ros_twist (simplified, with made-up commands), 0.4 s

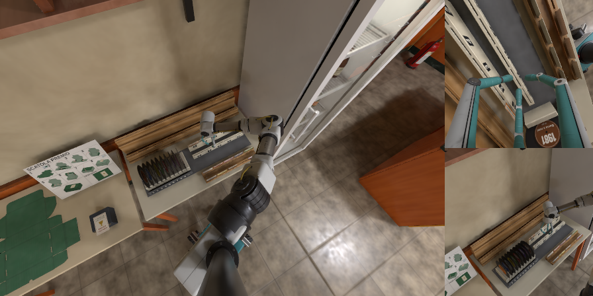R 457 -436 134, -3 1 -100, -19 98 2, 32, tips 0 -22 199, 19 11 200, -19 11 199. Base. Head -49 64. Camera 15 -58 1269, 29 -32 -90, -75 -66 0

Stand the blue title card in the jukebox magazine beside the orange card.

twist: {linear: {x: -0.206, y: -0.117, z: -0.029}, angular: {x: -0.02, y: -0.06, z: -0.02}}
gripper: {position: 0.032}
thumb: {thumb_x: 0.000, thumb_y: 0.000, thumb_z: 0.000}
index: {index_x: 0.000, index_y: 0.000, index_z: 0.000}
middle: {middle_x: 0.000, middle_y: 0.000, middle_z: 0.000}
cmd_vel: {linear: {x: 0.000, y: 0.000}, angular: {z: 0.000}}
head: {pan: 0.00, tilt: 0.00}
